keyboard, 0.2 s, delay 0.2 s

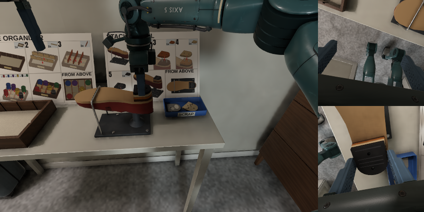R -55 241 417, 0 100 -1, -7 1 100, 54. L -309 86 313, 0 100 0, 98 0 19, 110. Base. Camera 404, 0 61 79, 100 0 0

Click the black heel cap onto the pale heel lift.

R> r3 z12
